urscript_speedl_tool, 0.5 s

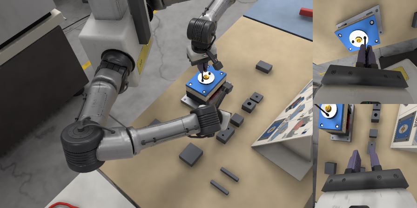R 90 788 517, 30 76 58, 89 0 -46, 26. L 57 780 732, 1 100 0, -96 1 -28, 4. Base. Camera 967, -12 80 59, 99 15 0

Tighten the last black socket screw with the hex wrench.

speedl(in_tool([0.000, 0.000, 0.000, 0.00, 0.00, 0.00]), a=5) # right
rq_move(184) # right
speedl(in_tool([-0.001, -0.001, -0.005, 0.00, -0.01, -1.54]), a=5) # left
rq_move(255) # left
set_base([0.000, 0.000, 0.000])
